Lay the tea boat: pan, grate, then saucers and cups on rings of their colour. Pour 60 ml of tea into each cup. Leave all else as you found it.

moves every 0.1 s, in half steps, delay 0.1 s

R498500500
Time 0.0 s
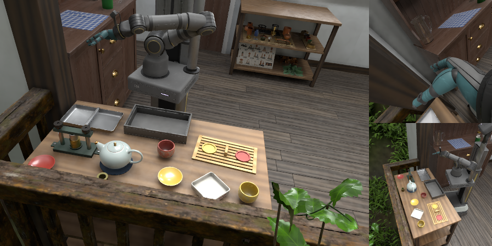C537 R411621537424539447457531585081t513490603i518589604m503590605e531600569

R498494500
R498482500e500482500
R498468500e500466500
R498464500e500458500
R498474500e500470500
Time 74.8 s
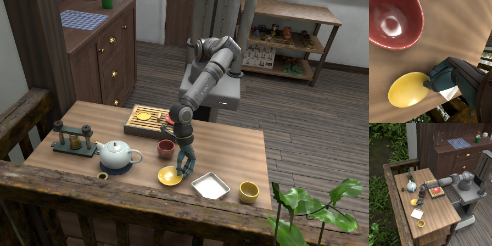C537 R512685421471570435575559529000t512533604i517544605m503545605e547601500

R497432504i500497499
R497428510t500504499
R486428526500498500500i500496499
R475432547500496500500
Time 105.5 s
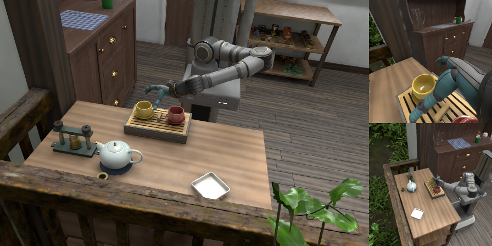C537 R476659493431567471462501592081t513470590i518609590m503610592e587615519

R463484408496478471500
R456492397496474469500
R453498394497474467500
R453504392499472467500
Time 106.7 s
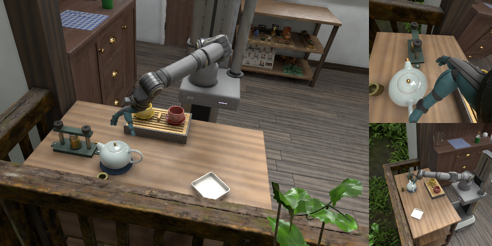C537 R457662443490588454435530570081t512469589i518610589m503611591e540600500

hold
hold
hold
hold
hold
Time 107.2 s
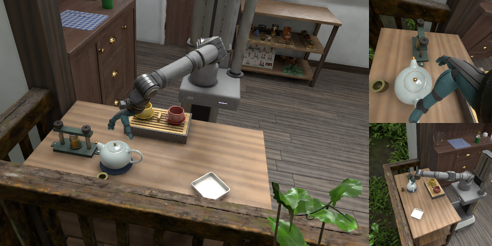C537 R457663440494588453435532569081t512469589i518610589m503611591e534602499

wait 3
R498506498
R499514494
R498526486
R497536479
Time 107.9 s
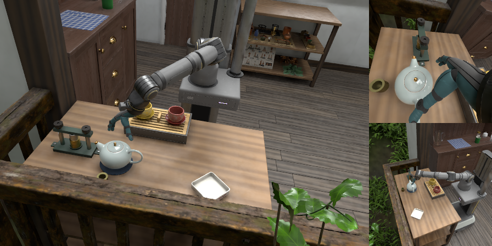C537 R456664439494588453435532569081t512469589i518610589m503611591e534602499

R497542477
R499540480
R498532484
R498526486
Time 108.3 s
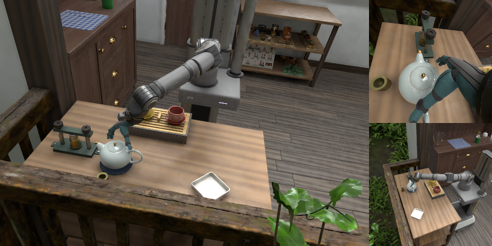C537 R456671435494588454435532569081t512469589i518610589m503611591e531608497

R498522488
R497522490
R499518490
R499514494
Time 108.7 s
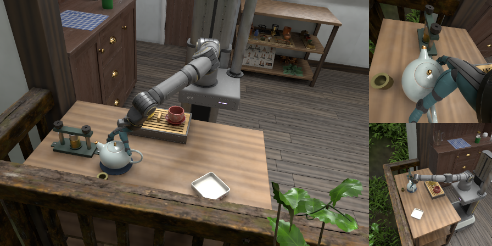C537 R456676433494588453435532569081t512469589i518610589m503611591e529612496

R499508496
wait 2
Ri500500501
hold
Rt500502503m500497503
Rt500504504m500495504
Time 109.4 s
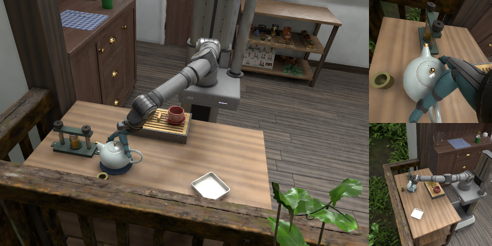C537 R456677432494588453435532569081t512469589i518611589m503611591e528614496

Rt500504504i500499500m500495504
Rt500504503m500495504
Rm501500500
Rm500501499
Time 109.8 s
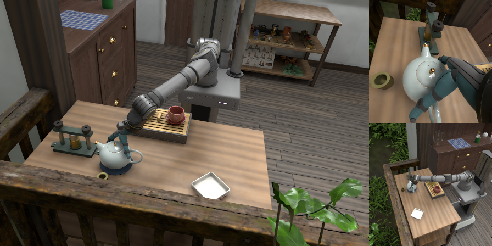C537 R456677432494588453435532569081t512473593i518610589m503607595e528614496

Rt500501501
Rt500502501
hold
Rt500502501
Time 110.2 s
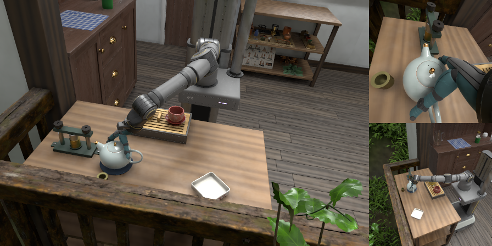C537 R456677432494588453435532569081t512475595i518610589m503608593e528614496

hold
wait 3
Rt500499500i500498502m500498501
Rt500507503i500493505m500495502
Rt501520508i499486508m500490503
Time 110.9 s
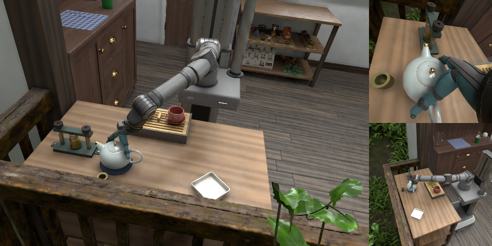C537 R456677432494588453435532569081t512477596i518610589m503608594e528614496

Rt502530510i499480510m500488504
Rt502526507i499483507
Rt501525506i499482507m501490503
Ri499481507
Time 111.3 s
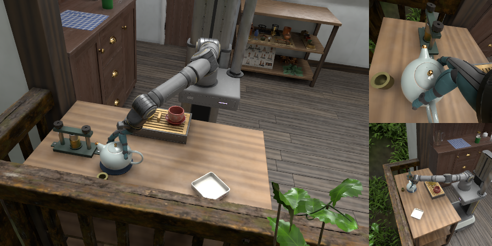C537 R456677433494588453435532569081t513488601i518604594m503602596e528613496

Rt501526505i499480508m501489504
Rt501527503i499479508m501488504
Rt501528503m501487504
hold
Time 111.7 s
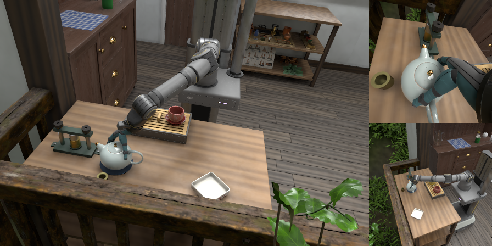C537 R456677432494588453435532569081t514490602i518604594m503602597e528613496

hold
Ri499478508
hold
hold
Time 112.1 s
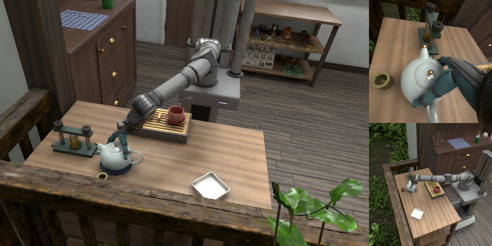C537 R456677433494588454435532569081t514489602i518604594m503601597e528613496

hold
hold
hold
Rt501529503m500487504
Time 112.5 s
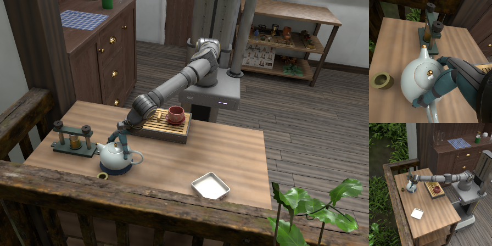C537 R456677433494588454435532569081t514489602i518603594m503601597e528613496

R500498498
R500496498
R500490498
R500484500
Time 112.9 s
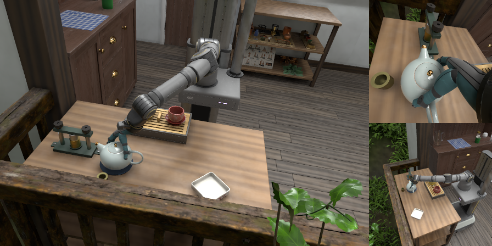C537 R456677432494588454435532569081t514490602i518603594m503601598e528613496

R500478500t501530503i499477508
R498476502
R498480502m501486504
R500484502
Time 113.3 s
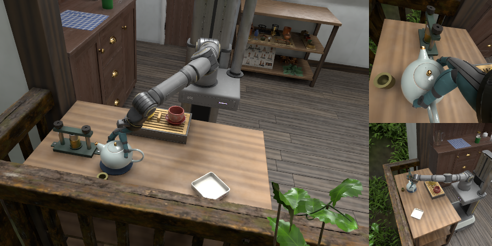C537 R456674432494588453435532569081t512489602i518603595m502601598e528612496

R500488502
hold
hold
hold
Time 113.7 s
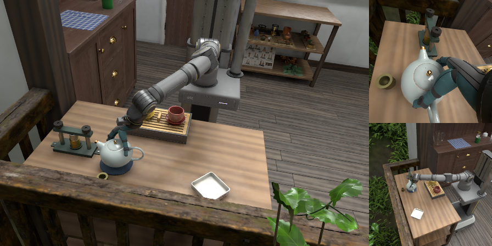C537 R456673432494588453435532569081t512489602i518602595m502600598e528611496

R500494502
R502490502
R505482505500502500500
R513476508500504500500
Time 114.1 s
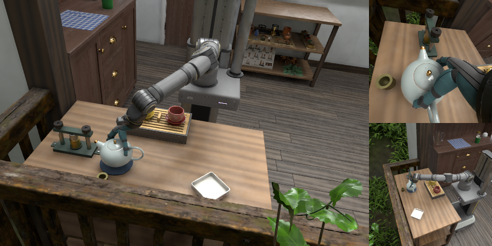C537 R456672432494588453435532569081t512489602i518602595m502600598e528611496

R522476515498508500500
R533480521498512498500
R545480527498516498500
R554478530498520498500
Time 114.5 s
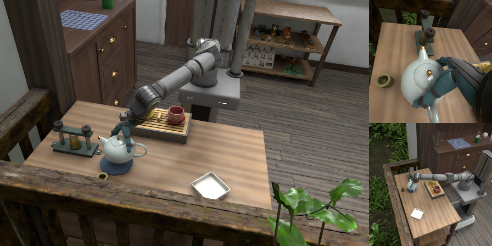C537 R459669434493588453438533571081t512489602i518602595m502600598e533607497

R562474535498522498500
R567474538499524496500
R569474540499524496500e566472522
R571474541499526496500
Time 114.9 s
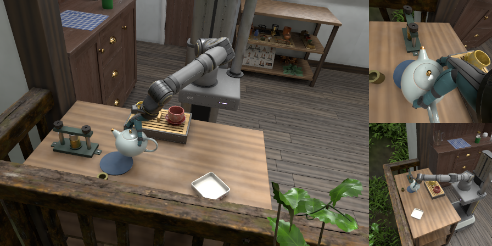C537 R470665440488587453449535578081t512489602i518602595m502600598e543601499

R571472541498526498500
R571472541498526498500
R569474540498524498500
R569474540499524496500
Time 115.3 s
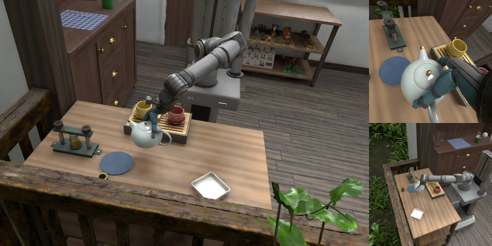C537 R482661447482587454462537585081t512489602i518602595m502600598e555596504

R569474540499526496500
R571472541499526496500
R571474541499526496500
R569474538497524495500
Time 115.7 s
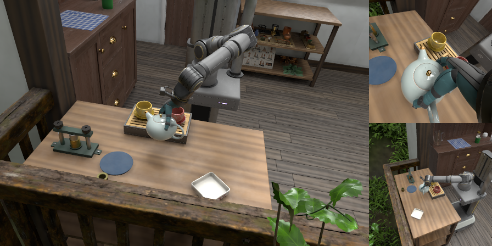C537 R495657454477587456477539589081t512489602i518602595m502600598e564592511

R569474538498526498500
R569476538498526498500
R565484538498524498500
R560492535498522498500
